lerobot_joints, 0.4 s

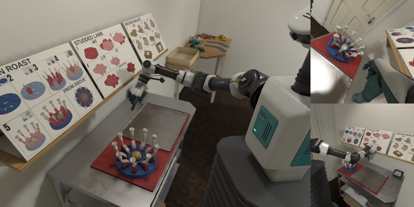R joints 25 61 67 91 -85 -82, 445 -567 221, 19 -6 -98, 50 87 5, 55, tips 15 0 125, 15 95 126, 7 44 74, -10 40 66, -22 39 59. Torso joints 444. Base. Camera 468 443 884, -11 -83 -54, -99 11 3
{"j1.pos": 25.2, "j2.pos": 60.7, "j3.pos": 66.6, "j4.pos": 91.1, "j5.pos": -84.8, "j6.pos": -82.0, "grip.pos": 57, "thumb_x.pos": 15.2, "thumb_y.pos": -0.4, "thumb_z.pos": 124.5, "index_x.pos": 15.3, "index_y.pos": 94.6, "index_z.pos": 125.6, "middle_x.pos": 6.6, "middle_y.pos": 43.8, "middle_z.pos": 74.2, "ring_x.pos": -9.9, "ring_y.pos": 40.3, "ring_z.pos": 65.9, "little_x.pos": -21.7, "little_y.pos": 39.0, "little_z.pos": 59.5, "t1.pos": 443.6, "forward.pos": 0.0, "left.pos": 0.0, "turn_left.pos": 0.0}

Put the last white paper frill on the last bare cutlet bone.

{"done": true}
